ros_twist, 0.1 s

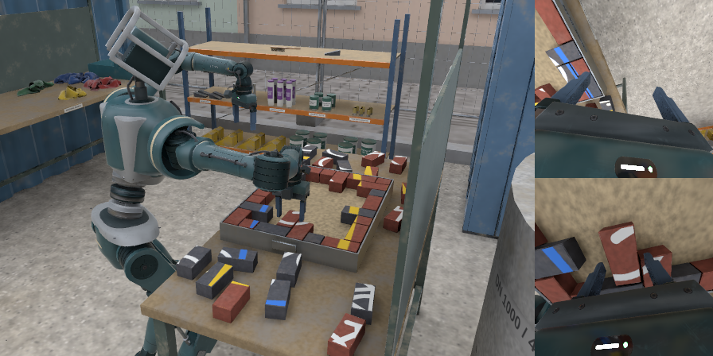R 359 -331 77, -1 0 -100, 50 -86 0, 68. L 472 112 254, 0 0 -100, 0 100 0, 110. Base. Camera -469 -1368 811, 53 74 -41, 81 -58 0

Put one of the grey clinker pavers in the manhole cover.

right_twist: {linear: {x: -0.043, y: -0.040, z: 0.150}, angular: {x: 0.00, y: 0.00, z: 0.00}}
right_gripper: {position: 0.068}
left_twist: {linear: {x: 0.000, y: 0.000, z: 0.000}, angular: {x: 0.00, y: 0.00, z: 0.00}}
left_gripper: {position: 0.110}
cmd_vel: {linear: {x: 0.000, y: 0.000}, angular: {z: 0.00}}
